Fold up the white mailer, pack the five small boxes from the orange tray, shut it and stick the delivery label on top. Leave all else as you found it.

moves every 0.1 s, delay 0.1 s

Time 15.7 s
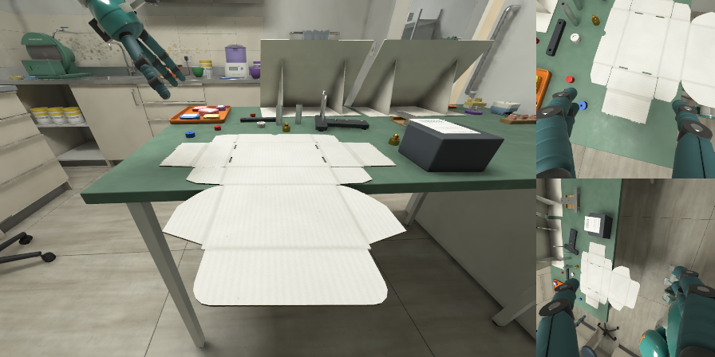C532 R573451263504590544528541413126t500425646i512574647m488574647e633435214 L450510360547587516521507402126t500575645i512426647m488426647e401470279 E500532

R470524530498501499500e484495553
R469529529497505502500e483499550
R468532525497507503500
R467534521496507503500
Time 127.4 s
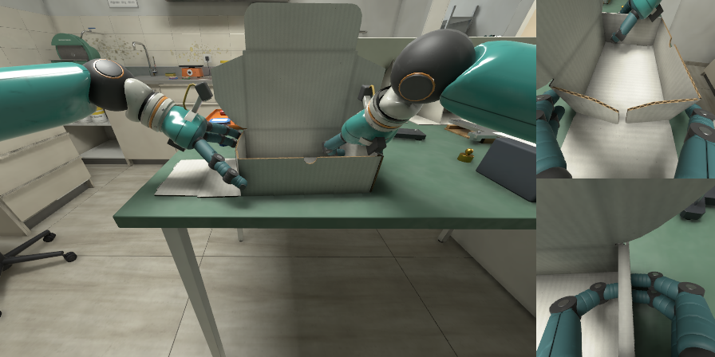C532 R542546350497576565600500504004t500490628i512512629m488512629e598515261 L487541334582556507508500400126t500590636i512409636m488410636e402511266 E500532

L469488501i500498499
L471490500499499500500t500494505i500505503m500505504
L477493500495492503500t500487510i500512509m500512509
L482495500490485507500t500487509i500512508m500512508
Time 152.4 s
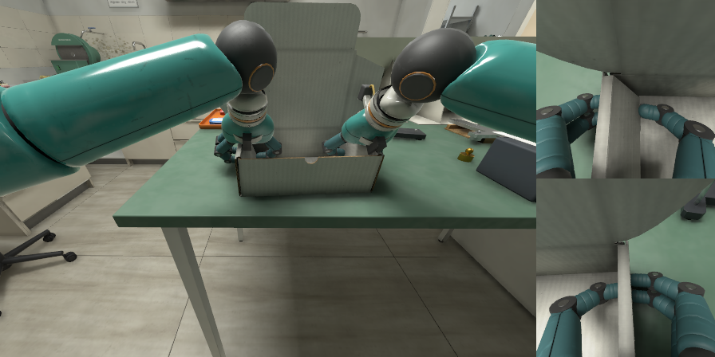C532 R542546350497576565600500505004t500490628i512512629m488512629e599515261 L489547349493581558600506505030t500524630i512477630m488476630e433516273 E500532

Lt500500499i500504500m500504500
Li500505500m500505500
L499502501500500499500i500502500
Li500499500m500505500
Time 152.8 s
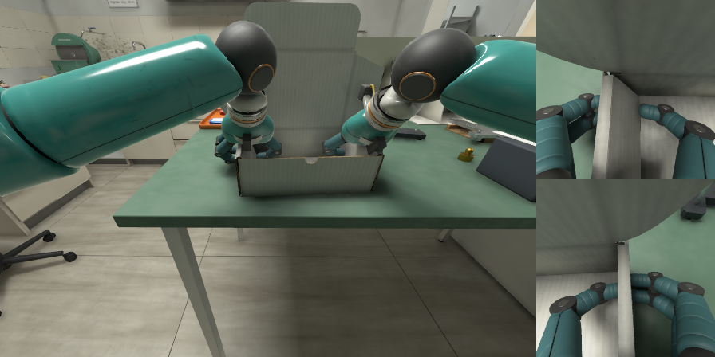C532 R542546350497576565600500505004t500490628i512512629m488512629e599515261 L489547349493581558600506505029t500525629i512478631m488479630e433516273 E500532

L499501501t500496499i500502499m500501499
Lt500491496i500507497m500505497
L499501501500500499500t500485493i500511495m500509495
L499501501500500497500t500486492i500511495m500510495
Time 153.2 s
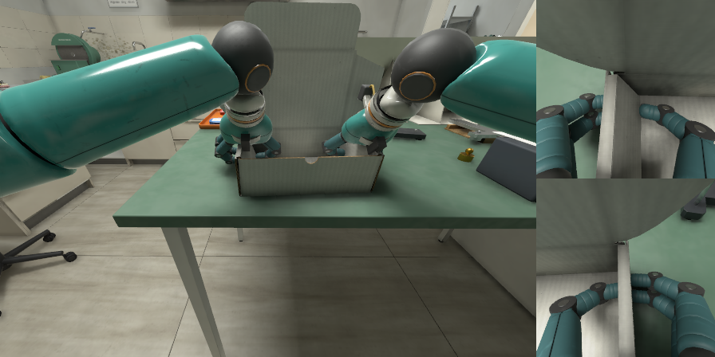C532 R542546350497576565600500505004t500490628i512512629m488512629e599515261 L489547349493581558600505505026t500524630i512480630m488481630e432516273 E500532

L499500501500500495500t500486492i500511496m500510496
L499499501501501493500t500487492i500511497m500510497
L499499501501502492500t500487491m500511496
L499499501501502492500t500487490i500512496m500512496
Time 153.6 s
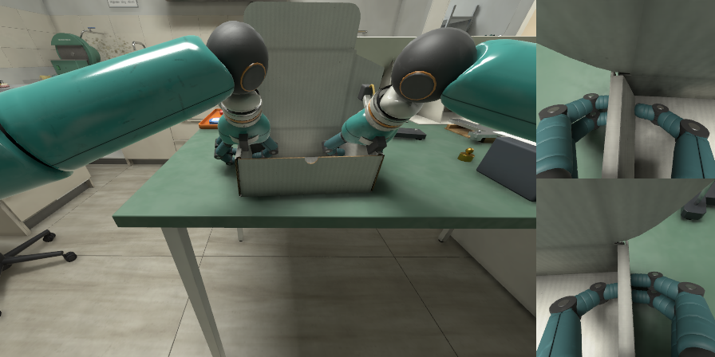C532 R542546350497576565600500505004t500490628i512512629m488512629e598515261 L488548349496582558600500506017t500518631i512484629m488484629e431517272 E500532

L499500501502502491500t500487490i500512495m500513495
L499501501502502492500t500490494i500512494m500513494
L500501501502502493500i500511495m500513494
L501500501502501493500t500490494i500510495
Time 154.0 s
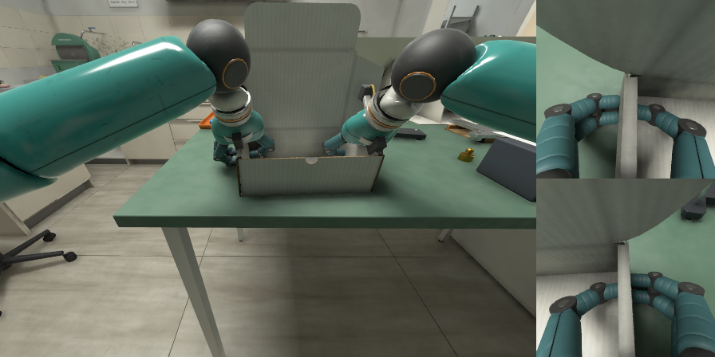C532 R542546350497576565600500505004t500490628i512512629m488512629e599515261 L488547349504581558599491506009t500514628i512487629m488486630e428519270 E500532

L502500501501501493500t500491495i500510496m500512495
L503500501501500493500t500491495m500512495
L503499501501500493500
L503499501501500493500i500509495
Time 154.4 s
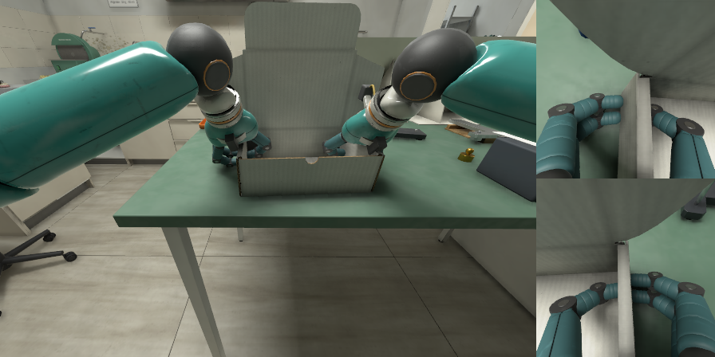C532 R542546350497576565600500505004t500490628i512512629m488512629e599515261 L487547349511580559598483505006t500512627i512490629m488488629e425521268 E500532

L503500501500500493500m500513494e494502496
hold
hold
hold
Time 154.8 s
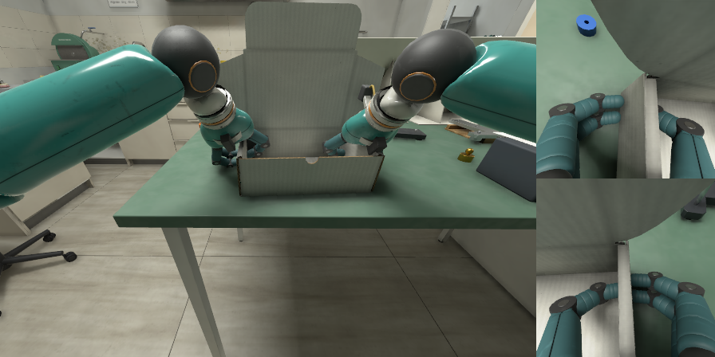C531 R542546350497576565600500505004t500490628i512512629m488512629e599515261 L487547349518578559597474505007t500512629i512490630m488487630e423522266 E500532

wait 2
L504501502501500502500
L504501502502500506500
L504501502502500507500
L504501502502500508500
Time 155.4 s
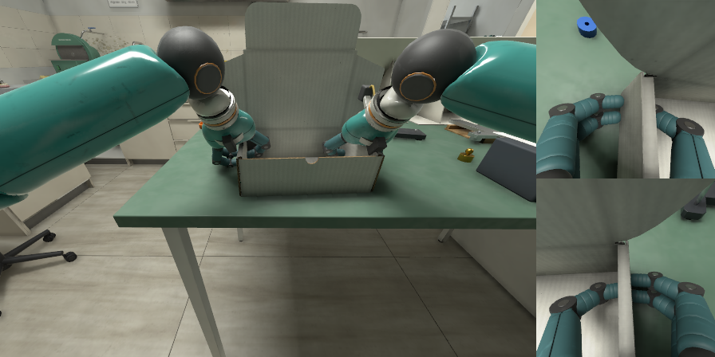C531 R542546350497576565600500505004t500490628i512512629m488512629e599515261 L487547349514578560598479504006t500512628i512490630m488488630e424522267 E500532

L503501502502500508500
L503501502502500508500
L503501501502500509500
L503501501502499509500t500489494i500510495m500512494
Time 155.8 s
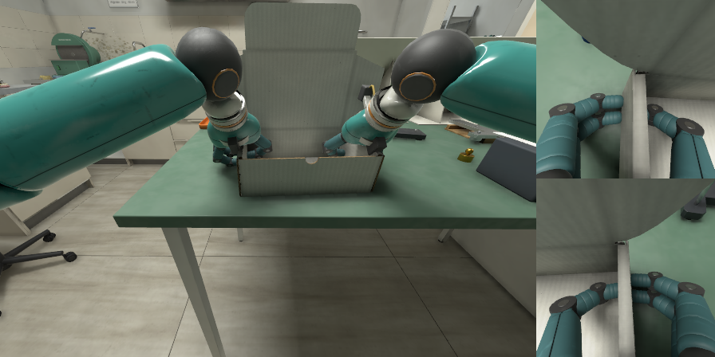C531 R542546350497576565600500505004t500490628i512512629m488512629e599515261 L487547349506578562599489504005t500512628i512490630m488489630e426520269 E500532

hold
L504502502
L504502502502498503500
hold
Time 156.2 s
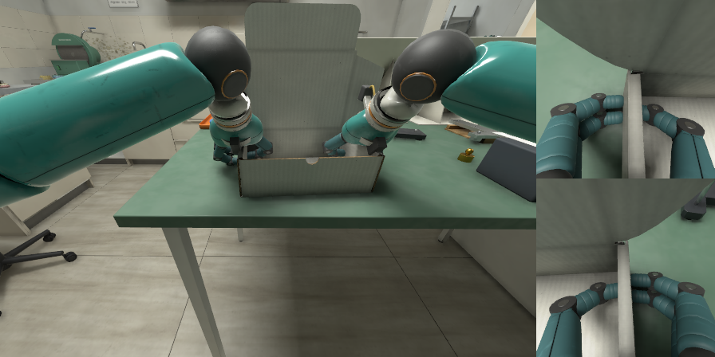C531 R542546350497576565600500505004t500490628i512512629m488512629e599515261 L487547349501578562600497503004t500513629i512491630m488491630e428520270 E500532

L504502502
L504505502
L504508502i500509495m500509494
L504511502t500489494m500509495
L504514502i500508496
L504516502m500508496
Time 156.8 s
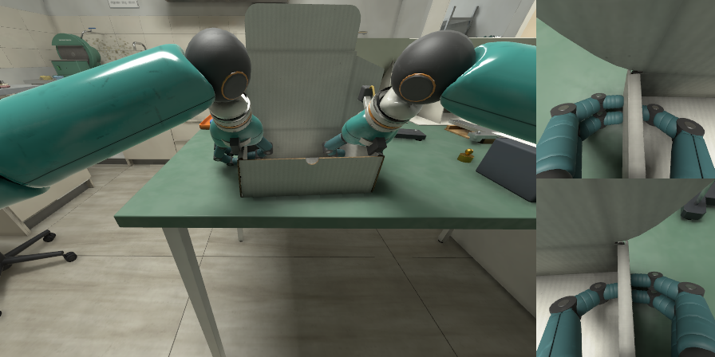C531 R542547350497576565600500505004t500490628i512512629m488512629e599515261 L487547349501578563600496502004t500513629i512491630m488491630e428520270 E500532

R501519500 L503518502
L503518502
hold
hold
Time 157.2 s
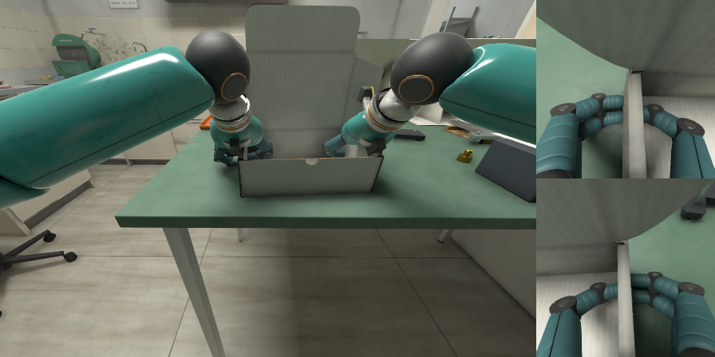C531 R542547351497576565600500505004t500490628i512512629m488512629e599516262 L487548349502578562600496502004t500513629i512491630m488491630e428520270 E500532

R501517500t500505497i500496498m500495498 L503516502t500495497i500504498m500504498
R501515500t500500501i500499500m500499500 L503514502t500500501i500501500m500501500
R501513500501501500500t500498500i500501500m500501500 L502513502t500502500i500499500m500499500
R502510500t500497500i500503500m500503500 L501511502t500503500i500497500m500497500
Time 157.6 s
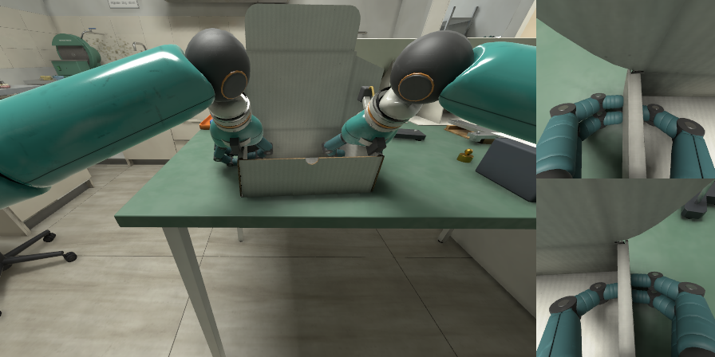C531 R542547350497576565600500505005t500490628i512512629m488512630e599515262 L487548349502579562600496502005t500513629i512491630m488491630e428520270 E500532

R502508501t500496500i500504500m500504500 L501508502t500504500i500496500m500496500
R502506502t500491501i500509500m500508500 L501506502t500508500i500490500m500490500
R502504502t500484501i500514501m500513501 L501505502t500516501i500484501m500484501
R502502501 L500503501
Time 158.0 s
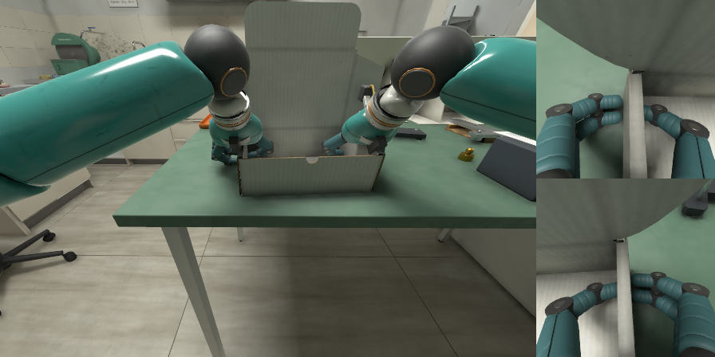C532 R542546350497577564600500504014t500485628i512516630m488516630e598515262 L487547348501579562600497502014t500518629i512487630m488487630e428520269 E500532

R501501501 L500502501t500508501m500490500
R501500501t500499501i500500501m500501500 L500501500t500505500i500491500m500491500
R501497499t500494502i500506502m500507502 L500499499t500506506i500485511m500485511
R501493497t500491508i500514513m500515513 L499497498t500511513i500486514m500486514
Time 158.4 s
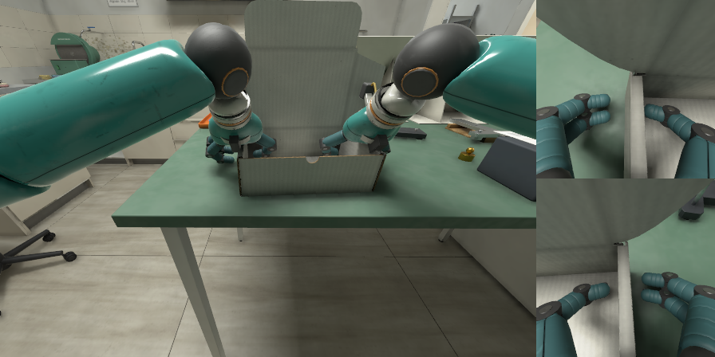C532 R542545350497576565600500504038t500472629i512527631m488527631e599515261 L486546348499577563600498504041t500531630i512473631m488472631e427520269 E500532

R500486494t500486513i500511512m500512512 L499489495t500510513
R500480492t500488513i500507509 L500481492i500496506m500496506e498494504
R500477491i500505505m500504505 L501476491t500503503e498492506
R500477490t500495504 L501476490t500503501e499492505
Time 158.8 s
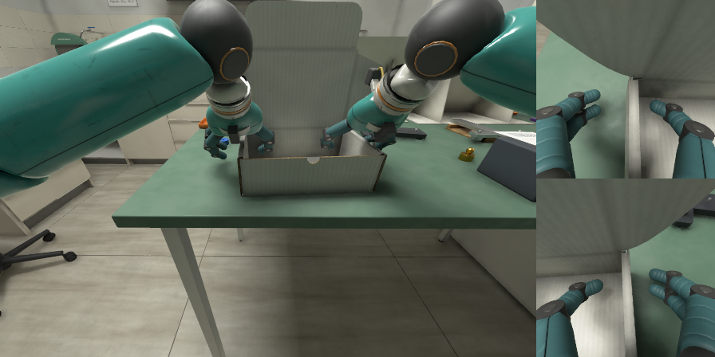C532 R542540348497575566600500504061t500461639i512539642m488539642e600513261 L486541347498577564600499504066t500542642i512458644m488458644e427518270 E500532

R500476489t500499500m500503502 L501475489t500500499e500493505
R501477488499499499500t500501499 L500476488t500501500e500493505
R500483484497496498500t500501499 L497480485498503502500
R500486481496491496500 L494483483497508503500
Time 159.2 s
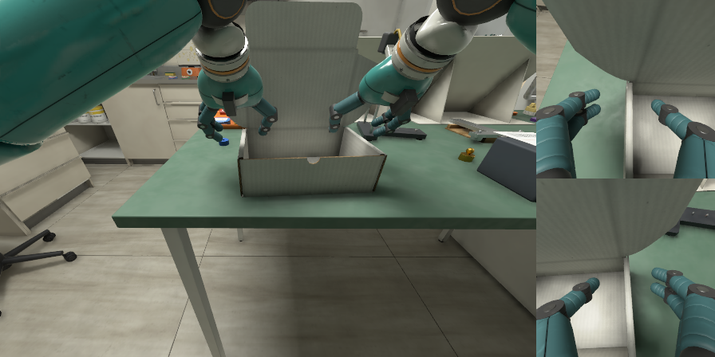C532 R543527343497575566600500504070t500455645i512543646m488543645e602509263 L486528342498577564600499504069t500544644i512457646m488457646e427515273 E500532

R500492476493484493500 L490490477493516506500
R499497471491478491500e518483496 L486496471490523509500t500499500
R500499468490476491500 L483498468490526510500e469491496
R500500467490475490500 L482500467489526510500e463480498
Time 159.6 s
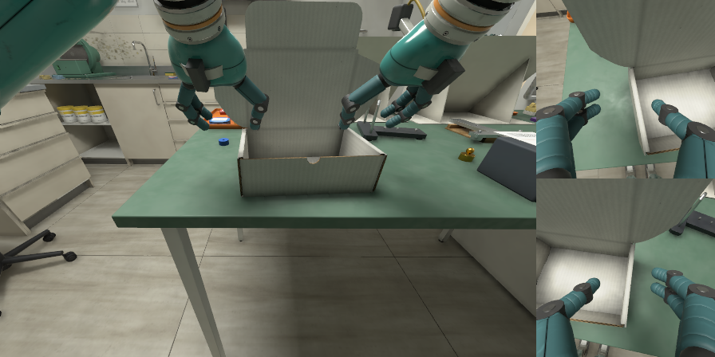C532 R543522332491581558596492527070t500456644i512543646m488543645e608503262 L482522331505582557598507482070t500545644i512457646m488457646e419512273 E500532

R499501467490475490500 L482500467489526510500e458467501
R499501467489475490500 L482500467489527510500e458459500
R500502467489475490500 L482501466488527510500e463458498
R499500468490475490500 L482499466488526510500e472468496
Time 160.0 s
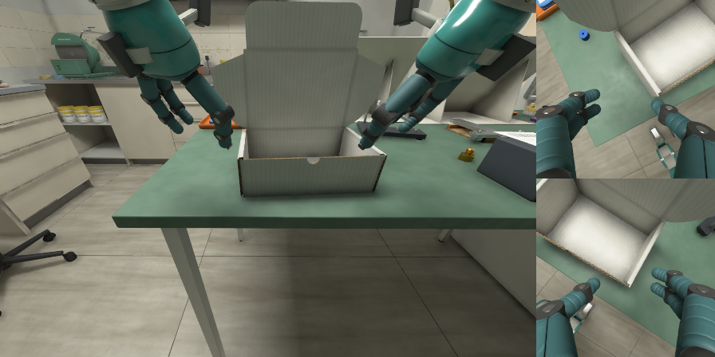C532 R542522317485590540577485562070t500456644i512543646m488543645e614497260 L475522316511590542581516443069t500544644i512457646m488457646e402499272 E500532

R499500467489475490500 L483500466489526510500e478473495
R499500467489475490500e502485506 L483500467489527510500e481474495
R499500467490476491500e502477507 L483499467489527510500e485477495
R498501467490476491500e502473508 L483500467488526510500e487476496
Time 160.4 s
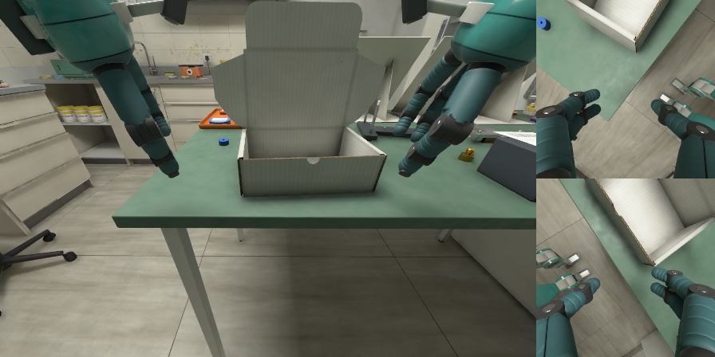C532 R542521302487597521545487588070t500456644i512543646m488543645e615491262 L467521301509597523549516414069t500544644i512457646m488457646e392486270 E500532

R499500469490477491500e498475509 L484500469489524509500e491479497
R499499473491480492500e496478509 L486499473491522508500e493481497
R499500479493485494500e496485507 L490500479493517506500e496482499
R499500486495490496500e497489505 L494500486495511504500e498488500
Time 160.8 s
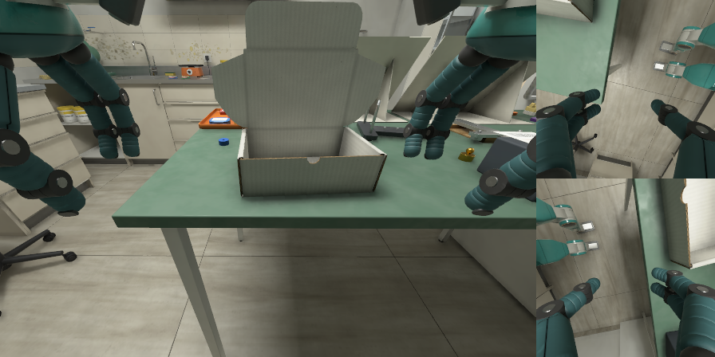C532 R542521290495600506514494599070t500456644i512543646m488543645e615480265 L461521289502600508517508402069t500544644i512457646m488457646e387477269 E500532

R500501493497495498500e498494503 L497500493497505502500
hold
hold
R500500500500500500500
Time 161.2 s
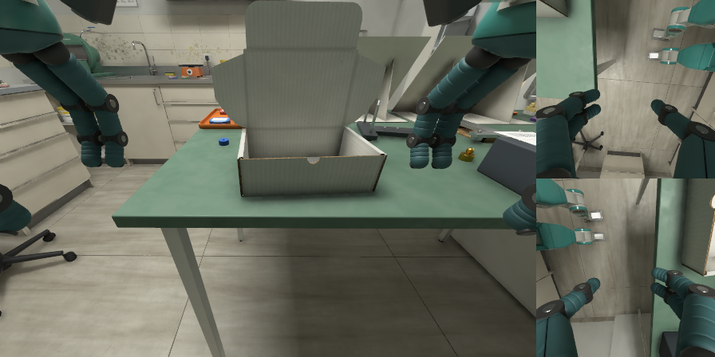C532 R541521285500600500501500600070t500456644i512543646m488543645e614476267 L458520283497600502502502400069t500544644i512457646m488457646e387473269 E500532

L500501500
hold
L500500499
hold
L500500499
hold
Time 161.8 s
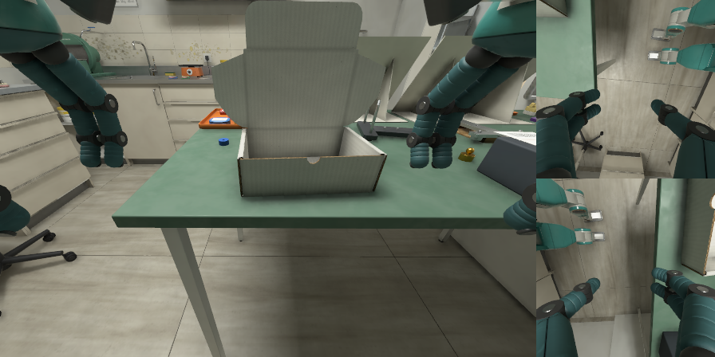C532 R541521284500600501501499600070t500456644i512543646m488543645e614476267 L458520283497600502503502400069t500544644i512457646m488457646e387473269 E500532

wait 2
Lt500502500i500498500m500498500
Lt500509503i500491502m500491502
Lt500518504i500482503m500482503
Lt500526501i500473501m500473501
Lt500521499i500481500m500481500
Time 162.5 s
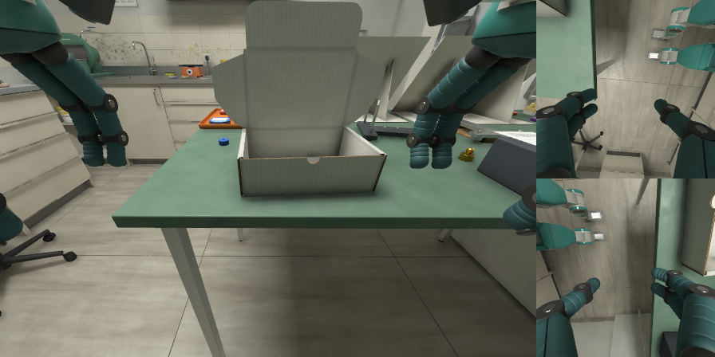C532 R541521284500600500501500600070t500456644i512543646m488543645e614477267 L458520283497600502503502400086t500552647i512449648m488449648e387473268 E500532

Lt500512498i500486498m500486498
Lt500507499
Lt500505499i500496499m500496499
Lt500502500
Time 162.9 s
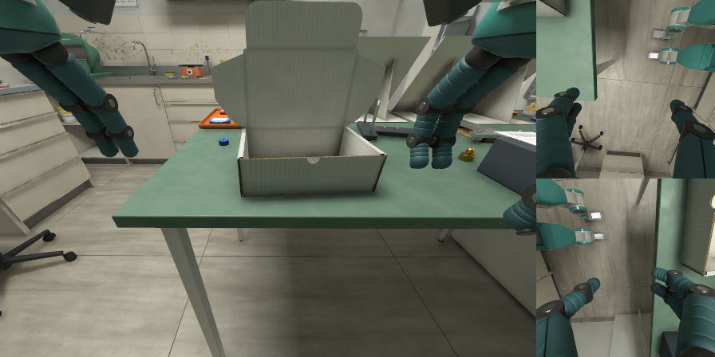C532 R541521284500600500501500600070t500456644i512543646m488543645e614477267 L458520283497600502503502400126t500573646i512428647m488428647e387474268 E500532

Rt500499500i500501500m500501500
Rt500493503i500507502m500507502 Lt500499500
Rt500485504i500516503m500518503
Rt500477502i500526501m500522502
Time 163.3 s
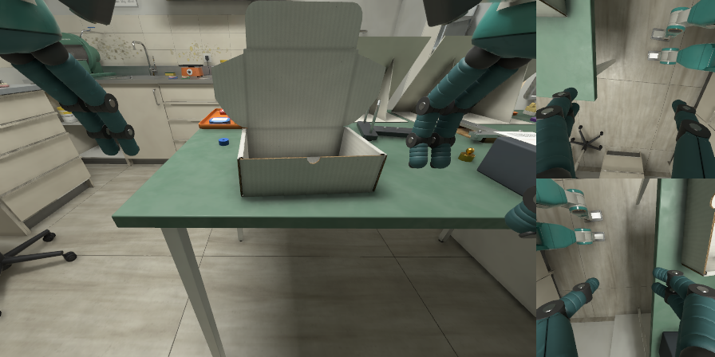C532 R541521284500600500501500600078t500452646i512547647m488547646e614477267 L458520283497600502503502400126t500575646i512426647m488426647e387474268 E500532

Rt500477499i500524499m500520500
Rt500486499m500513499
Rt500492499m500510499
Rt500495499m500506499
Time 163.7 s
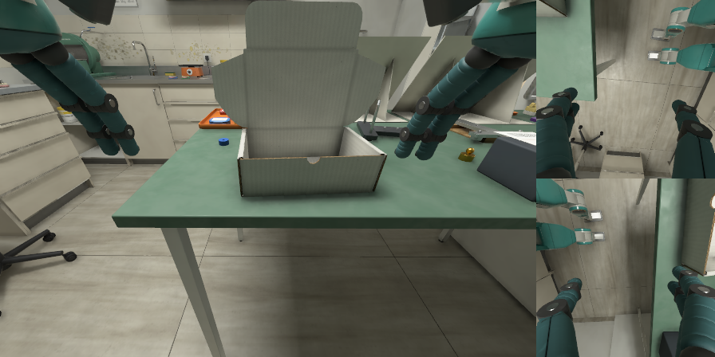C532 R541521284500600500501500600126t500428646i512573647m488570647e614477267 L458520283497600502503502400126t500575646i512426647m488426647e387474269 E500532

hold
Rt500499499 E505500
E525500
E557500
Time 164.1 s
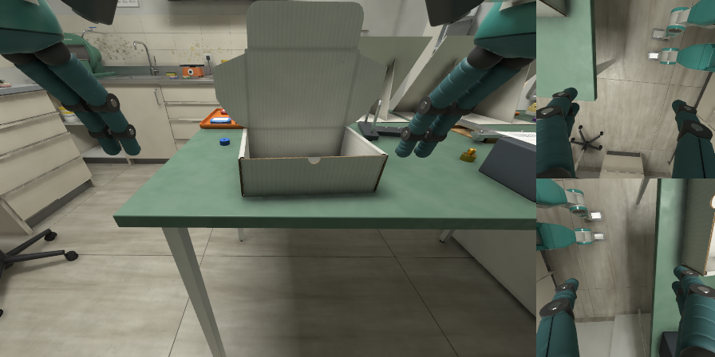C532 R542521284500600500502500600126t500425646i512574647m488574647e614477265 L459520283497600502502502400126t500575646i512426647m488426647e387474270 E501532

E591500
E616500
E625500
E616500
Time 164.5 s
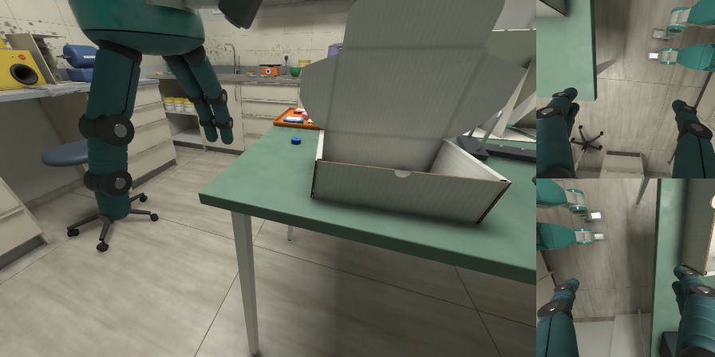C532 R561521264500600500540500592126t500425645i512574647m488574647e621477219 L483520295498600503464502407126t500575646i512426647m488426647e412474309 E523532

E592500
E556500
hold
hold
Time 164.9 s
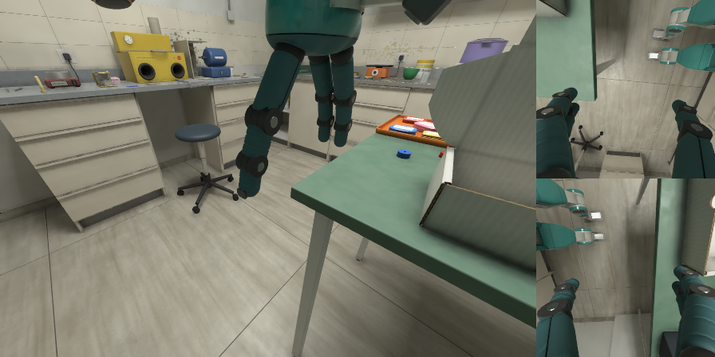C532 R570521238500600500571500570126t500425645i512574647m488574647e609477175 L510521296500600503432502427126t500575646i512426647m488426647e449474336 E545532

hold
hold
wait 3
B499504500
B496510500
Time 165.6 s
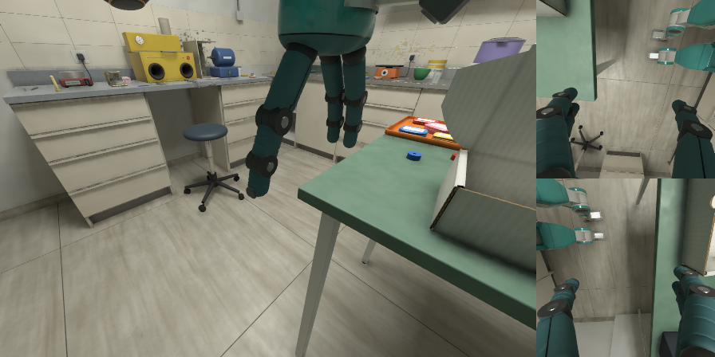C532 R570521237500600500572500569126t500425645i512574647m488574647e608477173 L511521296500600503430502428126t500575646i512426647m488426647e451474337 E546532

R499500501 B493517500
B491523500
L498500501 B489528501
B488532501
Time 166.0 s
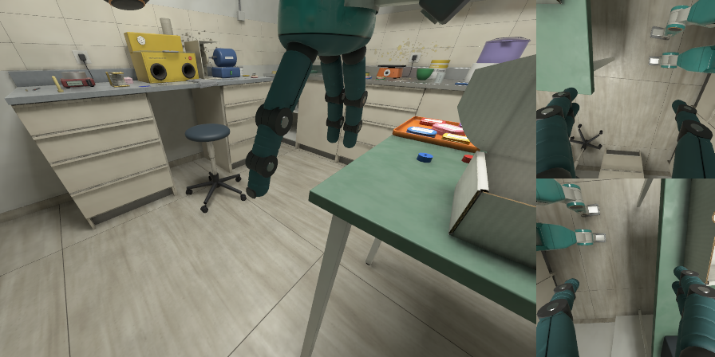C532 R570521237500600500572500569126t500425645i512574647m488574647e607477174 L511520296500600503430502428126t500575646i512426647m488426647e449474338 E546532

B488533500
B488533500
B488530500
B490527500
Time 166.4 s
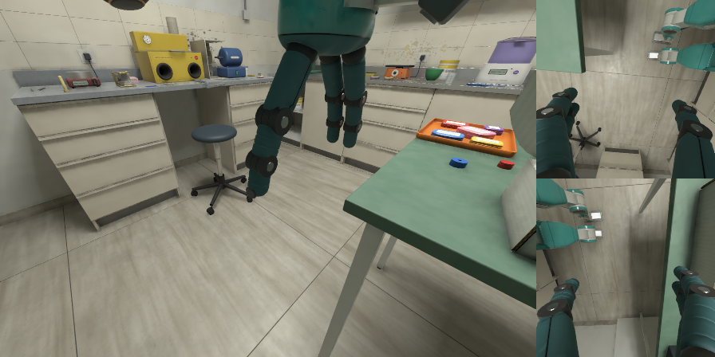C532 R571521237500600500572500569126t500425645i512574647m488574647e607477174 L511521296500600503430502428126t500575646i512426647m488426647e449474338 E546532

B492522500
B494517501
B496510501
B498504500
